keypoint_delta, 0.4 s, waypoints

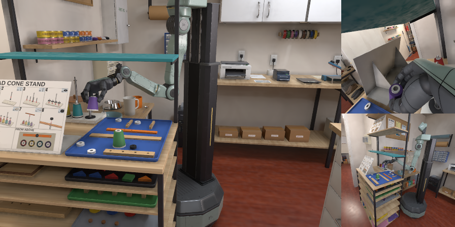R -382 322 1232, 2 54 -84, -100 -7 -7, 34, tips 20 27 149, 31 79 151, 8 82 150, -13 52 68. Base. Camera 1327, 0 31 95, 100 0 0

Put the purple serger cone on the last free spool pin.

R446443565494551548524559550t500508499i499495499m500497499r500500500 B500500500
